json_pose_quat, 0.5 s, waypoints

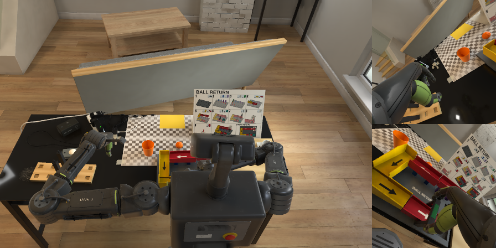R 334 -12 102, -2 0 -100, 100 4 -2, 71, tips 14 4 125, 24 89 125, 6 90 125, -10 43 56, -22 42 51. L 403 423 226, 1 0 -100, -100 0 -1, 19, tips 15 -23 124, 15 -70 125, 7 -43 74, -10 -40 66, -22 -39 59. Base. Camera -424 151 1247, 70 -6 -71, -4 -100 5
{"right": {"position": [0.334, -0.012, 0.102], "rotation": [0.006, -0.694, -0.720, 0.007], "gripper": 0.071, "thumb": [0.014, 0.004, 0.125], "index": [0.024, 0.089, 0.125], "middle": [0.006, 0.090, 0.125], "ring": [-0.010, 0.043, 0.056], "little": [-0.022, 0.042, 0.051]}, "left": {"position": [0.403, 0.423, 0.226], "rotation": [0.001, -0.708, 0.707, -0.003], "gripper": 0.019, "thumb": [0.015, -0.023, 0.124], "index": [0.015, -0.070, 0.125], "middle": [0.007, -0.043, 0.074], "ring": [-0.010, -0.040, 0.066], "little": [-0.022, -0.039, 0.059]}, "base": [0.000, 0.000, 0.000]}

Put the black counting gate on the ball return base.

{"right": {"position": [0.334, -0.008, 0.094], "rotation": [-0.008, -0.699, -0.715, 0.019], "gripper": 0.073, "thumb": [0.014, 0.002, 0.124], "index": [0.024, 0.091, 0.125], "middle": [0.006, 0.092, 0.125], "ring": [-0.010, 0.044, 0.056]}, "left": {"index": [0.015, -0.071, 0.126]}}
